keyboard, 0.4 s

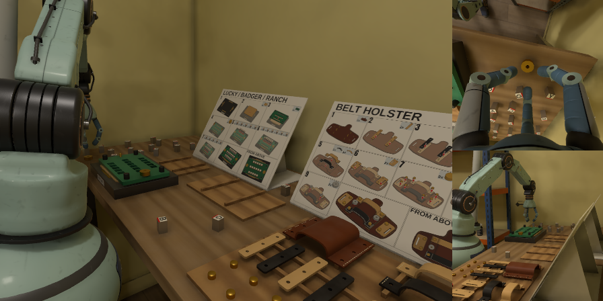R -511 272 1017, 1 100 -1, -32 2 95, 40, tips 0 -28 146, 24 14 147, -24 14 146. Base. Camera 337, 1 27 96, 100 -3 0

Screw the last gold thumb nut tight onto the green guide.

> f31 s2 x1 thumb 0 2 0 index -2 -1 1 middle 2 -1 0
